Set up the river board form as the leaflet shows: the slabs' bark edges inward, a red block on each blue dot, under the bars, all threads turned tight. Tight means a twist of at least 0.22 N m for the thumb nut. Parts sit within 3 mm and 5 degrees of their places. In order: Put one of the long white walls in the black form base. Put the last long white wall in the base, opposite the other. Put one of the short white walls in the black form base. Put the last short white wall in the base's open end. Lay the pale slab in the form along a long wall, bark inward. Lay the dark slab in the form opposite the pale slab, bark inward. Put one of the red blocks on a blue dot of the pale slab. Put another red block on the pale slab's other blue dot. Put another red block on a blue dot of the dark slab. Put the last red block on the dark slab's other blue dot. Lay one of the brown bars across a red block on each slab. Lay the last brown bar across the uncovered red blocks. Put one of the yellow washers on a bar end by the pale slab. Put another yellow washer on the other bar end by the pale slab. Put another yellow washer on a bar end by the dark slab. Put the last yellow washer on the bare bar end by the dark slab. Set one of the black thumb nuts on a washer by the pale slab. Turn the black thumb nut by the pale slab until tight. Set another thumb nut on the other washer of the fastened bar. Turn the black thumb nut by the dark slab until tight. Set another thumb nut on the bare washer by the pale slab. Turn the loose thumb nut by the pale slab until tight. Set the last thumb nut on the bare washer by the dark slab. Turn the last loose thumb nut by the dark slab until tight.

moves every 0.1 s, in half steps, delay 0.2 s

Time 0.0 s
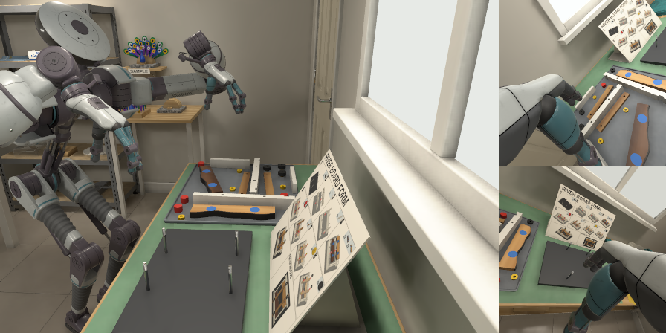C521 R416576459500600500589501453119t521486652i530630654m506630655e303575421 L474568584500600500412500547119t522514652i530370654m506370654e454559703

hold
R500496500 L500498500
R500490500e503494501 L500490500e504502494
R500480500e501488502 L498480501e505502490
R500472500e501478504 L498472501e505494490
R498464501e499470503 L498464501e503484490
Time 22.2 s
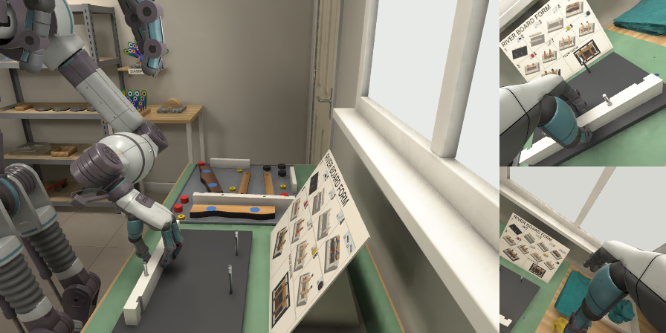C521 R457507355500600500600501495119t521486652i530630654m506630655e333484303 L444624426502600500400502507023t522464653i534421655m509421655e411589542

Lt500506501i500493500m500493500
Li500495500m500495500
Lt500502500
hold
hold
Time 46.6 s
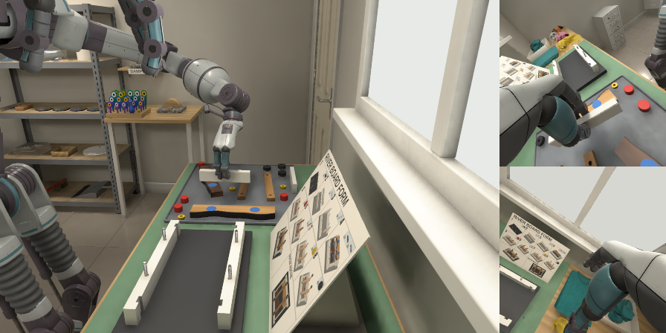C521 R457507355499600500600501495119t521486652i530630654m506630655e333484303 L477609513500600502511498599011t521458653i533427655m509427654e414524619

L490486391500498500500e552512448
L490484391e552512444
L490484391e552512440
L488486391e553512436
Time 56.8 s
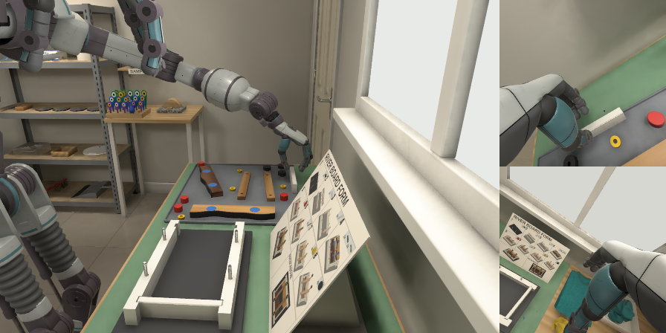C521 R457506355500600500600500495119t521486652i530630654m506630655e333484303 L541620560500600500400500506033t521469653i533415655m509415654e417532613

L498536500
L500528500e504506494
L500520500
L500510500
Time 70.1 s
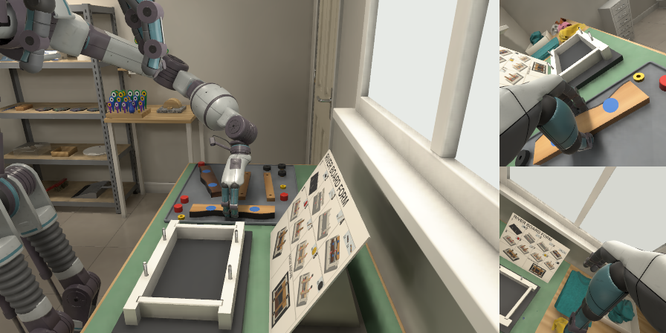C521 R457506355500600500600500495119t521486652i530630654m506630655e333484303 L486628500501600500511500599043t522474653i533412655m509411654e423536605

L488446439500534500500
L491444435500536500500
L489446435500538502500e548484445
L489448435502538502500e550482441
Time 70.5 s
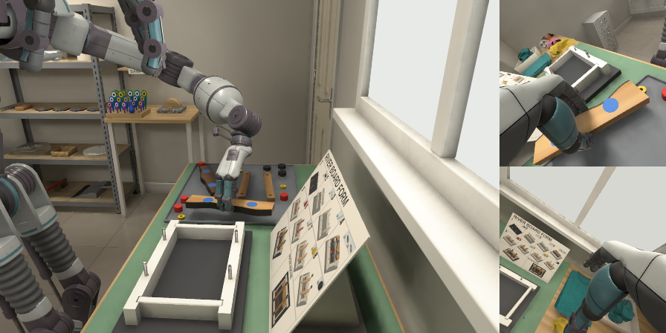C521 R457506355500600500600501495119t521486652i530630654m506630655e333484303 L484618489502600500532500595043t522474653i533412655m509411654e431534598

L489454433502538502500e549486437
L487460433500538502500e545492433
L489462433500538500500e543490431
L491464433500536500500e541490427
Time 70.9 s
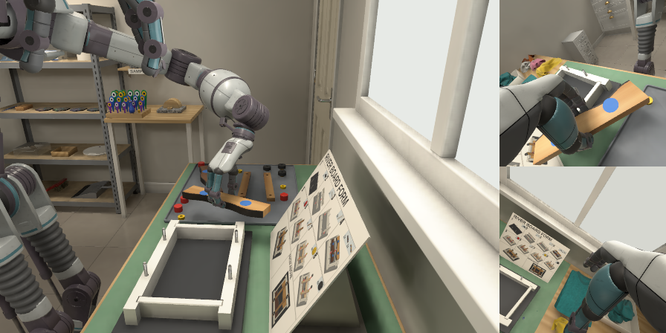C521 R457507355499600500600501495119t521486652i530630654m506630655e333484303 L481609475500600500557500582043t522474653i533412655m509411654e441531585

L487478433500536502500e538496422
L489488435500538500500e536500418
L489496435502538500500e532502414
L489502435502536500500e528502412
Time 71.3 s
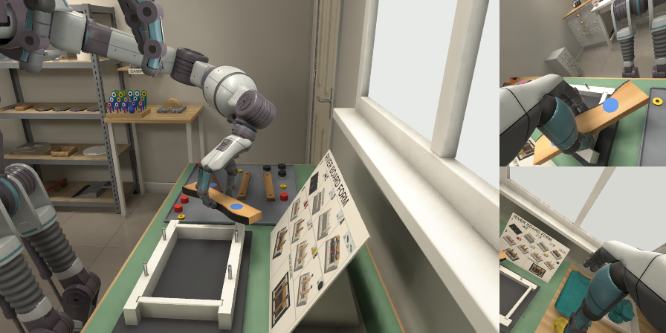C521 R457506355500600500600500495119t521486652i530630654m506630655e333484303 L479604461500600499578500563043t522474653i533412655m509411654e449530569

L489500433500536500500e525498410
L489502435500538500500e521498407
L487506435500538500500e517500405
L489508435500538500500t501478495m500511497e515500405
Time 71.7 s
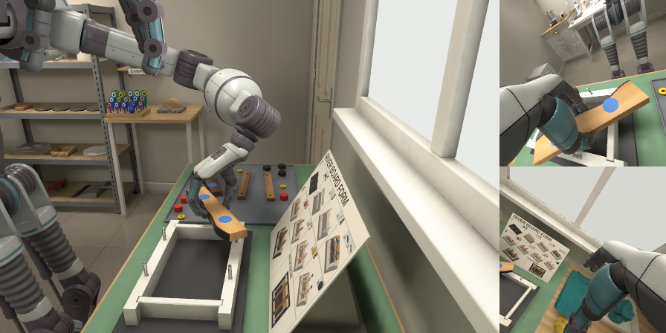C521 R457506355499600500600501495119t521486652i530630654m506630655e333484303 L477604447500600499592501539043t522474653i533412655m509411654e454530550

L489516433500536500500e509502400
L487528435502536498500e501508398
L488534439502534498500e497508404
L490536447500530498500e492508411
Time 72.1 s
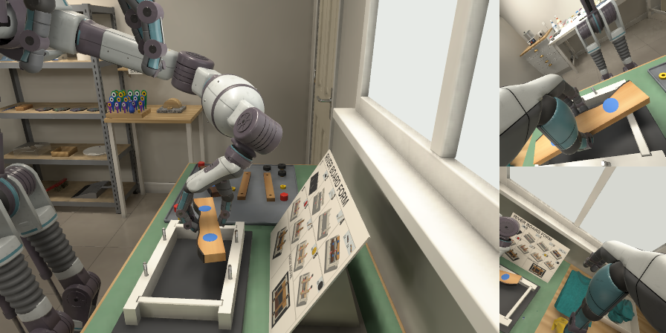C521 R457506355499600500600501495119t521486652i530630654m506630655e333484303 L474608433499600500599501513043t521474653i534412655m509411654e456531529

L491534461500524498500e491510431
L496522474500516498500e493506451
L497514488e496504476
L498504496500502500500e501502492
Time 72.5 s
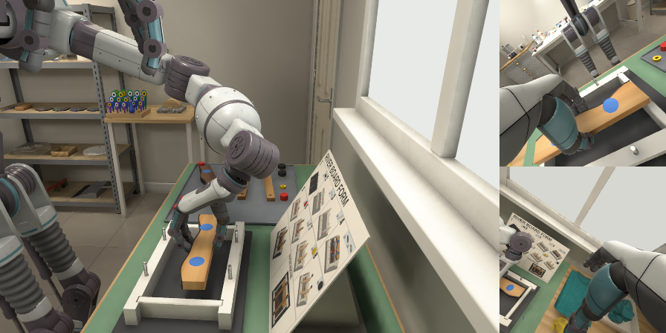C521 R457507355499600500600501495119t521486652i530630654m506630655e333484303 L472615424499600500600501494043t521474653i534412655m509411654e454533514

Le502498500
hold
hold
hold
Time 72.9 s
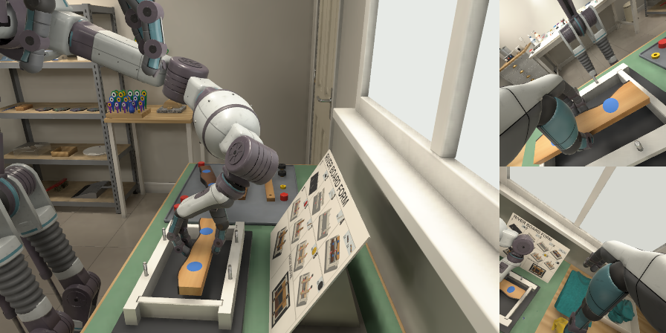C521 R457506355500600500600500495119t521486652i530630654m506630655e333484303 L472615424499600500600501493043t521474653i534412655m509411654e454533513

L502502504500500498500
L506504506
L506508504498498498500
L502512500498498500500
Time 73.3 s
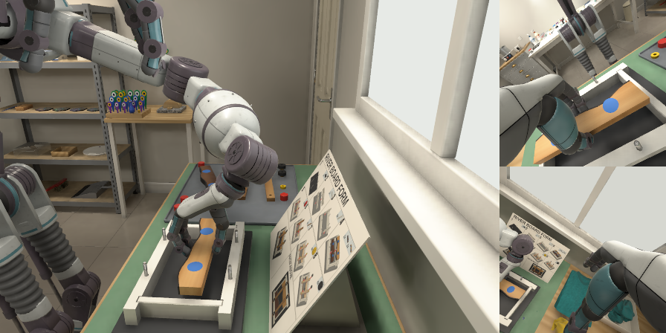C521 R457506355500600500600500495119t521486652i530630654m506630655e333484303 L473616425500600500600500494043t521474653i534412655m509411654e454533513

L498512500
L498510500
L500512500
L500516500
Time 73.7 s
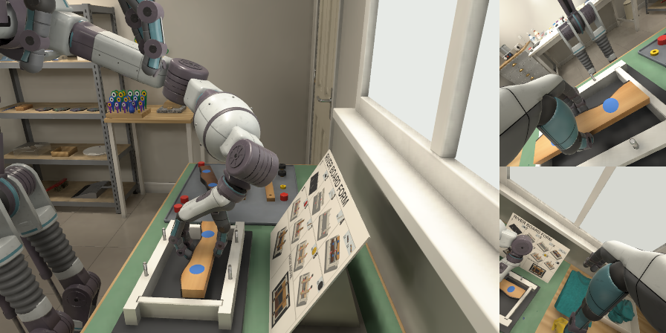C521 R457506355500600500600500495119t521486652i530630654m506630655e333484303 L473619425500600499600500494043t521474653i534412655m509411654e453535514

L500522500
L500526500
L500530500
L500528498
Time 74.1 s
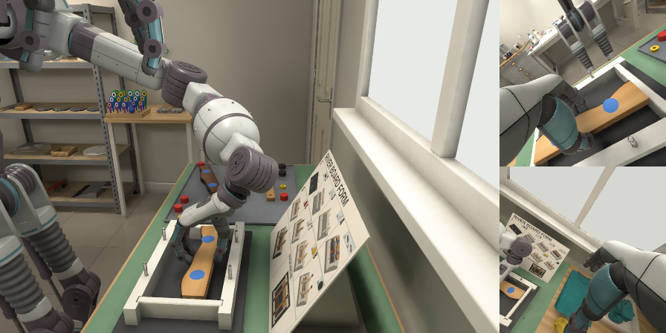C521 R457507355500600500600500495119t521486652i530630654m506630655e333484303 L473624425500600499600500494043t521474653i534412655m509411654e452537512

L500522500
L498512500e498498494
Le500494496
hold
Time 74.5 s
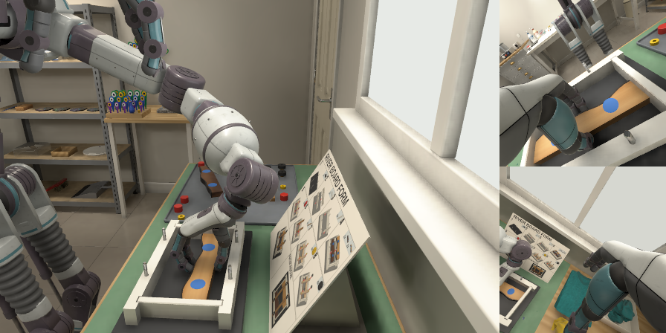C521 R457506355500600500600500495119t521486652i530630654m506630655e333484303 L473628425500600499600500494043t521474653i534412655m509411654e451539510

hold
hold
L502502500t501483497i499508499m500509498
Lt500494499i500503499m500503499
Lt500501500i500500499m499500500
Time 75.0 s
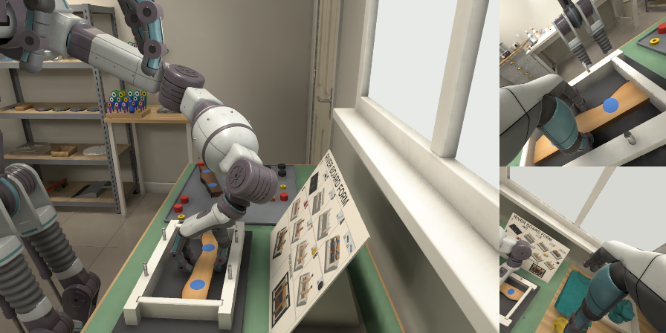C521 R457506355500600500600500495119t521486652i530630654m506630655e333484303 L473628424500600499600500494043t521475653i534412655m509410655e451539510

Li500499500m500499500
Lt500501500
Li500499500m500499500
Lt500503500i500497500m500497500
Lt500504500i500496500m500496500
Lt500503500
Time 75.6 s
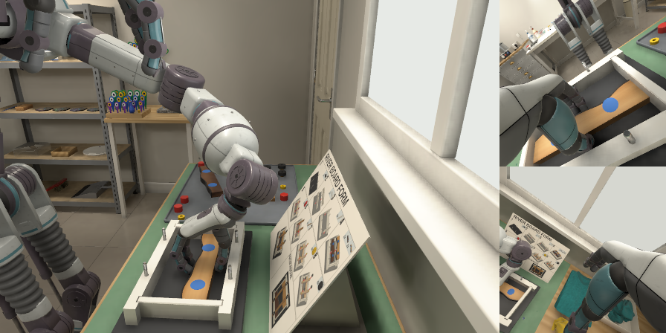C521 R457506355500600500600500495119t521486652i530630654m506630655e333484303 L473628425500600499600500494050t521478653i534408655m509407655e451539510

Li500498500
hold
hold
L502492500499500484500
L502486500498500470500
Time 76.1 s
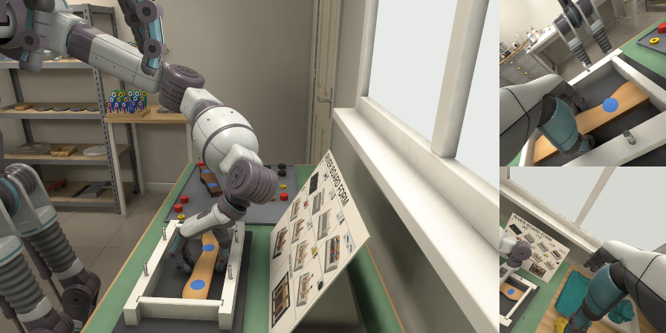C521 R457506355500600500600500495119t521486652i530630654m506630655e333484303 L473628425500600499600500494053t521479653i534406655m509405655e451539510

L504482500499500462500t500502500
L502488500499500462500t501500500m500501500
L502488500497500464500t500499500e518468533
L504490500497500464500
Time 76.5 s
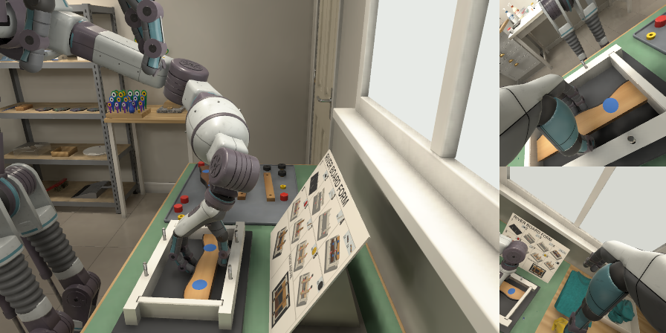C521 R457506355500600500600500495119t521486652i530630654m506630655e333484303 L475625425526597499596474494055t521480653i534405655m509404655e454534519

L510490499497500464500
L514492499498500466500
L514494499498500478500
L510500499
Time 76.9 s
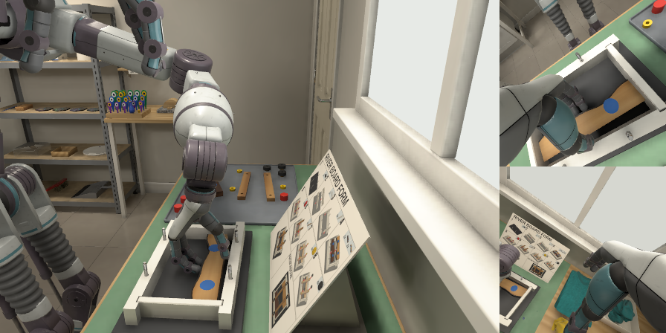C521 R457506355500600500600500495119t521486652i530630654m506630655e333484303 L478623424550586497586450495053t521478653i534405655m509405655e457528523

L508500501500500500500
hold
hold
Lm500500499
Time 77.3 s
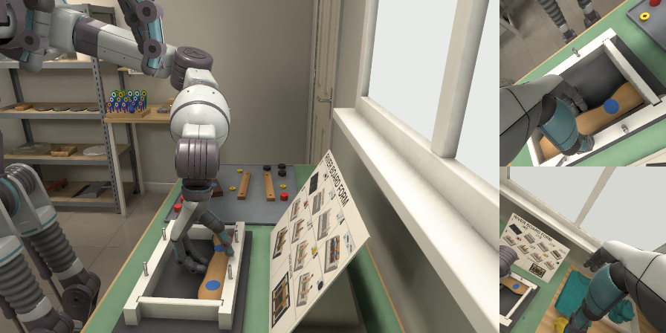C521 R457507355500600500600500495119t521486652i530630654m506630655e333484303 L480623424553585496585447495053t521479653i534405655m509405655e457527524

hold
L496498500
L492492499
L494474502
L497458510t500502500i500498500m500498500e509472515
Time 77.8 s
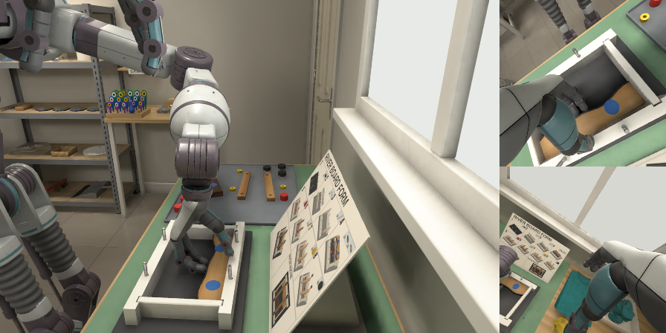C521 R457507355500600500600500495119t521486652i530630654m506630655e333484303 L479622424553585496585447495053t521479653i534405655m509405654e457527524

L497458538500496504500t500506500i500494500m500495500e509470541
L493468568501494510500
L489474591501494512500
L489474603501494512500
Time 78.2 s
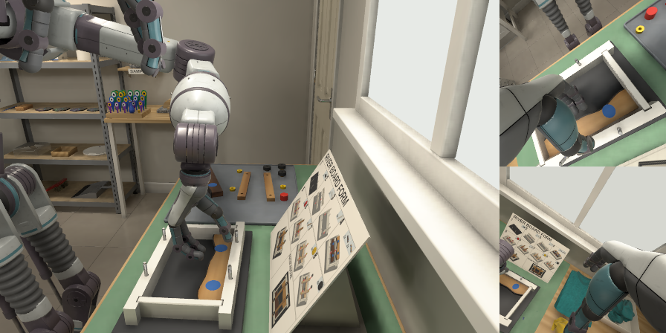C521 R457507355500600501600500495119t521486652i530630654m506630655e333484303 L477613434550587498587450497063t521484653i534400655m509400654e458522532

L488478609501492514500e490484606
L488482609501492514500e487484603
L488490609501492514500e479490603
L488498609501492514500e473494600
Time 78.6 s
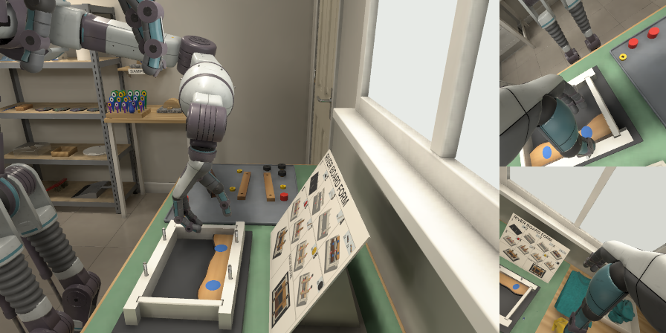C521 R457507355500600501600500495119t521486652i530630654m506630655e333484303 L474609457542591500591458502064t521484653i534400655m509400654e457519554

L490502612499492514500e469494598
L488506611499492514500e465496596
L488508611501492514500e461498591
L488508609501492514500e458496585
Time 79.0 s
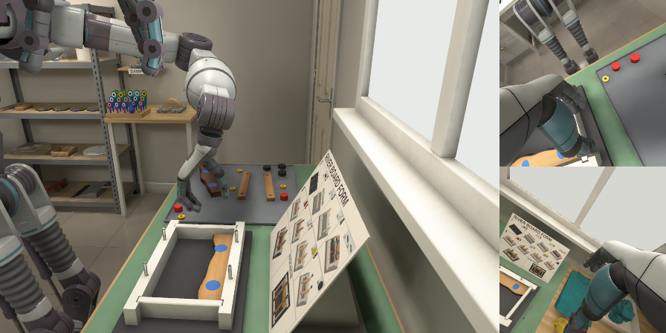C521 R457507355500600501600500495119t521486652i530630654m506630655e333484303 L471610480533594501594467508064t521484653i534400655m509400654e450517576

L488508609501492514500e454496583
L488510609499492514500e450496581
L488512609499492514500e448496577
L488512609499492512500e449494573
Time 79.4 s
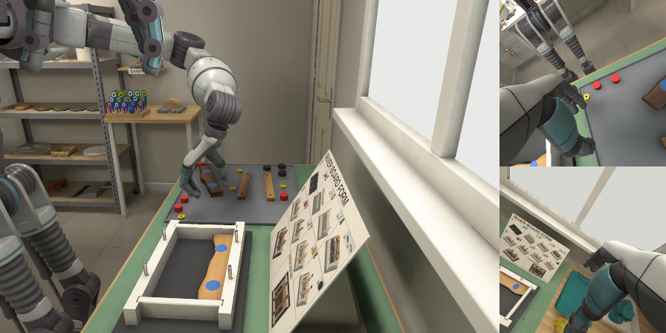C521 R457507355500600501600500495119t521486652i530630654m506630655e333484303 L468612504524597502596476513064t521484653i534400655m509400654e440517594

L488512609499492512500e447494568
L488514609499492514500e447496562
L490514610499494514500e448494556
L488516609499494512500e448494552
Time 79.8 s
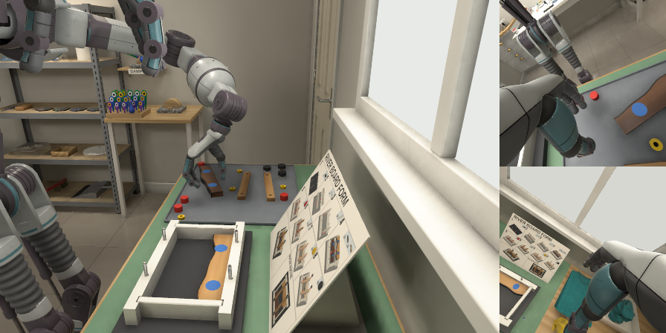C521 R457506355500600501600500495119t521486652i530630654m506630655e333484303 L465614524516599502597484519064t521484653i534400655m509400654e428515609

L488518607499492512500e450494549
L488518605499492512500e453496541
L489518595499494512500e460498533
L492514584499494510500e466496526
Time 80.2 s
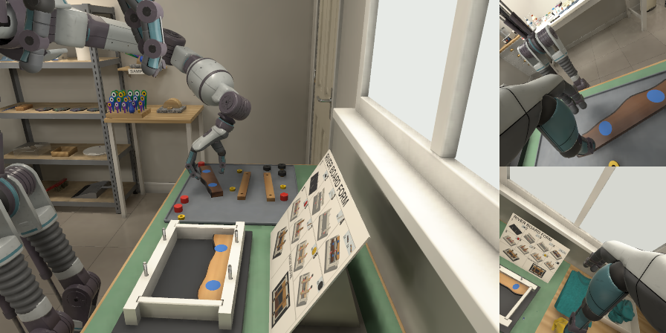C521 R457507355500600500600500495119t521486652i530630654m506630655e333484303 L462618547506600501597494524064t521484653i534400655m509400654e417514620

L491518568499494508500e477500518
L496512550500496504500
L498508528
hold
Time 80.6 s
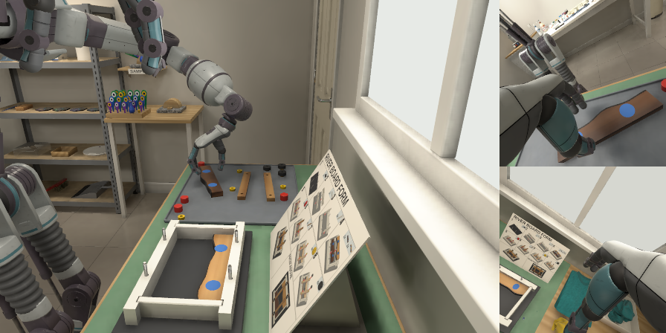C521 R457507355500600500600500495119t521486652i530630654m506630655e333484303 L460621562500600500596500528064t521484653i534400655m509400654e411514624

hold
hold
L500518500
L500534502502502502500
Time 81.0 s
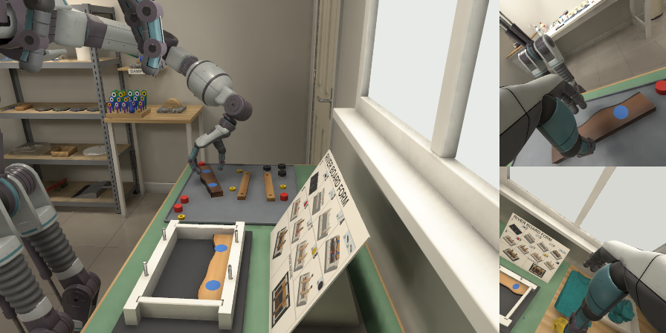C521 R457506355500600500600500495119t521486652i530630654m506630655e333484303 L460621563500600500596500528064t521484653i534400655m509400654e411514625

L500540502
L502534500500500500500
L500528500
L498522500
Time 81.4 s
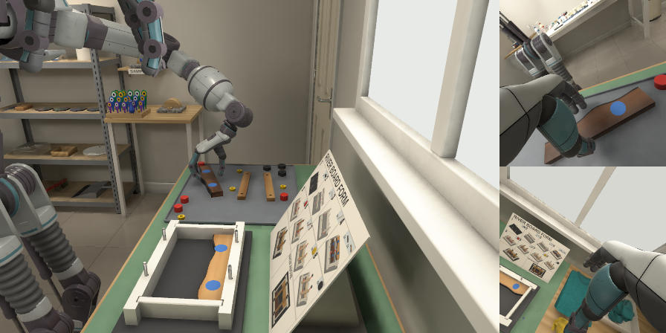C521 R457507355500600500600500495119t521486652i530630654m506630655e333484303 L461628564499600501596501527064t521484653i534400655m509400654e413518622

L500512500
hold
hold
Lt500496500i500502500m500501500
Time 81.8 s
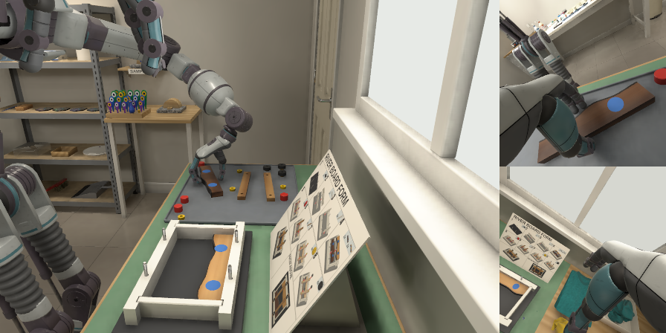C521 R457506355500600500600500495119t521486652i530630654m506630655e333484303 L461631564500600500596500527064t521484653i534400655m509400654e413519622

Lt500493500i500505500m500504500
Li500505500
Lt500496500i500505500m500504500
Lt500497500i500501500m500504500
Lt500497500m500504500
